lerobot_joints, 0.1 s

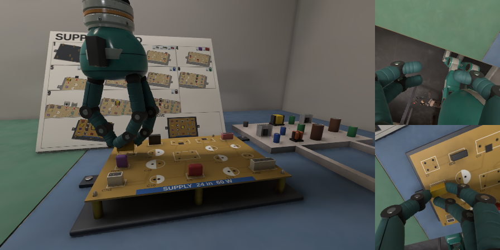R joints 122 37 -82 99 -83 83 15, 450 32 63, 0 0 -100, -30 -95 0, 10, tips 0 -17 145, 12 20 147, -12 0 143. L joints 85 131 -32 141 -49 88 -30, 272 326 202, 0 1 -100, 28 -96 -1, 43, tips 0 31 130, 12 -29 130, -12 -29 131. Torso joints 379. Base. Head -11 15. Camera 186 -18 150, 95 -19 -26, -19 -98 0
{"right_j1.pos": 121.6, "right_j2.pos": 37.2, "right_j3.pos": -82.1, "right_j4.pos": 98.9, "right_j5.pos": -82.5, "right_j6.pos": 83.3, "right_j7.pos": 14.8, "right_grip.pos": 8, "right_thumb_x.pos": 0.0, "right_thumb_y.pos": -16.8, "right_thumb_z.pos": 145.2, "right_index_x.pos": 11.5, "right_index_y.pos": 19.7, "right_index_z.pos": 147.0, "right_middle_x.pos": -11.5, "right_middle_y.pos": 0.0, "right_middle_z.pos": 143.4, "left_j1.pos": 84.9, "left_j2.pos": 130.6, "left_j3.pos": -32.2, "left_j4.pos": 140.8, "left_j5.pos": -48.9, "left_j6.pos": 87.7, "left_j7.pos": -30.1, "left_grip.pos": 34, "left_thumb_x.pos": 0.0, "left_thumb_y.pos": 31.0, "left_thumb_z.pos": 129.8, "left_index_x.pos": 11.5, "left_index_y.pos": -29.3, "left_index_z.pos": 130.5, "left_middle_x.pos": -11.5, "left_middle_y.pos": -29.4, "left_middle_z.pos": 130.5, "t1.pos": 378.6, "forward.pos": 0.0, "left.pos": 0.0, "turn_left.pos": 0.0, "pan.pos": -11.2, "tilt.pos": 15.1}

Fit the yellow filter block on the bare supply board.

{"right_j1.pos": 121.4, "right_j2.pos": 37.1, "right_j3.pos": -82.2, "right_j4.pos": 99.0, "right_j5.pos": -82.7, "right_j6.pos": 83.1, "right_j7.pos": 14.9, "right_grip.pos": 0, "right_thumb_x.pos": 0.0, "right_thumb_y.pos": -9.5, "right_thumb_z.pos": 142.6, "right_index_x.pos": 11.5, "right_index_y.pos": 7.0, "right_index_z.pos": 143.0, "right_middle_x.pos": -11.5, "right_middle_y.pos": 0.3, "right_middle_z.pos": 143.8, "left_j1.pos": 84.9, "left_j2.pos": 130.6, "left_j3.pos": -32.2, "left_j4.pos": 140.8, "left_j5.pos": -48.9, "left_j6.pos": 87.7, "left_j7.pos": -30.1, "left_grip.pos": 34, "left_thumb_x.pos": 0.0, "left_thumb_y.pos": 30.9, "left_thumb_z.pos": 129.8, "left_index_x.pos": 11.5, "left_index_y.pos": -28.9, "left_index_z.pos": 130.4, "left_middle_x.pos": -11.5, "left_middle_y.pos": -29.1, "left_middle_z.pos": 130.8, "t1.pos": 378.6, "forward.pos": 0.0, "left.pos": 0.0, "turn_left.pos": 0.0, "pan.pos": -11.4, "tilt.pos": 15.2}
